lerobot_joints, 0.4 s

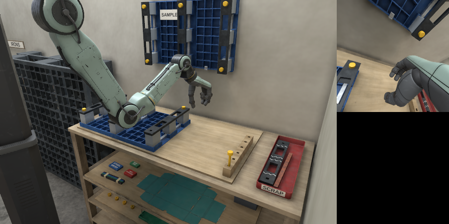R joints -6 20 103 -5 -86 7, 684 68 998, 1 1 -100, 100 -3 1, 49, tips 19 22 149, 31 90 150, 8 90 150, -13 48 79. Torso joints 729. Base. Camera -75 -790 1447, 51 76 -40, 83 -56 -3
{"j1.pos": -6.2, "j2.pos": 19.9, "j3.pos": 103.0, "j4.pos": -4.6, "j5.pos": -85.6, "j6.pos": 6.9, "grip.pos": 43, "thumb_x.pos": 19.4, "thumb_y.pos": 22.0, "thumb_z.pos": 148.5, "index_x.pos": 31.0, "index_y.pos": 90.5, "index_z.pos": 149.9, "middle_x.pos": 7.8, "middle_y.pos": 89.9, "middle_z.pos": 149.5, "ring_x.pos": -13.3, "ring_y.pos": 47.9, "ring_z.pos": 79.4, "t1.pos": 728.6, "forward.pos": 0.0, "left.pos": 0.0, "turn_left.pos": 0.0}

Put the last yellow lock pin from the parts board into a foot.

{"j1.pos": 2.9, "j2.pos": 15.3, "j3.pos": 109.4, "j4.pos": -4.3, "j5.pos": -87.8, "j6.pos": 5.6, "grip.pos": 42, "thumb_x.pos": 19.5, "thumb_y.pos": 21.4, "thumb_z.pos": 148.5, "index_x.pos": 31.0, "index_y.pos": 90.9, "index_z.pos": 149.9, "middle_x.pos": 7.9, "middle_y.pos": 90.6, "middle_z.pos": 149.6, "ring_x.pos": -13.3, "ring_y.pos": 47.9, "ring_z.pos": 78.9, "t1.pos": 728.6, "forward.pos": 0.1, "left.pos": 0.0, "turn_left.pos": 0.0}
